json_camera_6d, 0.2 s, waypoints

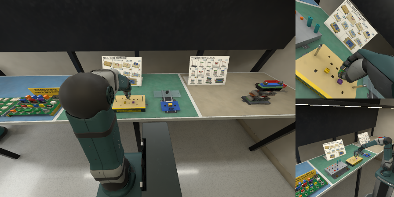R -157 -15 785, 0 73 68, -4 -68 73, 9, tips 15 35 124, 21 58 125, 4 59 125. Base. Head -92 43. Camera 648, 0 -73 -68
{"arm": {"position": [-0.157, -0.015, 0.785], "rotation": [-0.999, 0.025, -0.026, -0.036, -0.684, 0.729], "gripper": 0.009, "thumb": [0.015, 0.035, 0.124], "index": [0.021, 0.058, 0.125], "middle": [0.004, 0.059, 0.125]}, "base": [0.000, 0.000, 0.000], "head": [-1.600, 0.752]}

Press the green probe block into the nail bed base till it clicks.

{"arm": {"position": [-0.158, 0.006, 0.805], "rotation": [-0.999, 0.025, -0.027, -0.037, -0.684, 0.728], "gripper": 0.000, "thumb": [0.018, 0.055, 0.117], "index": [0.020, 0.044, 0.120], "middle": [0.005, 0.052, 0.121]}, "base": [0.000, 0.000, 0.000], "head": [-1.599, 0.752]}
